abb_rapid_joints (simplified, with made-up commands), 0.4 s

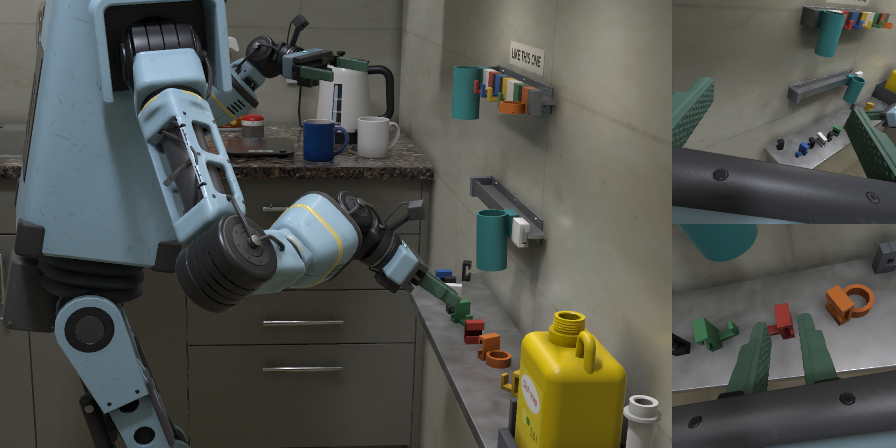R joints 15 49 -37 123 -9 -66 -112, 445 -308 81, 80 -15 -58, -17 -98 1, 24. L joints 21 39 13 121 -82 58 -40, 456 264 370, 59 -80 -7, -80 -59 -9, 110. Torso joints 503. Base. Camera -166 -1626 572, 30 92 -25, 95 -30 2
T_ROB_R: MoveAbsJ [15.5,49.3,-36.8,123.2,-8.8,-65.7,-111.7], v10, fine, tool0;
T_ROB_R: g_MoveTo 24.0;
T_ROB_L: MoveAbsJ [20.8,38.7,12.9,121.1,-82.2,57.9,-40.3], v10, fine, tool0;
T_ROB_L: g_MoveTo 110.0;
Set_torso [502.7];
Set_base [0.0,0.0,0.0];

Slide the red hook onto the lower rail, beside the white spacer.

T_ROB_R: MoveAbsJ [16.2,47.2,-38.1,118.4,-10.7,-62.2,-111.3], v80, fine, tool0;
T_ROB_L: MoveAbsJ [20.8,38.7,12.9,121.1,-82.3,57.9,-40.3], v10, fine, tool0;
Set_base [0.1,0.1,0.0];
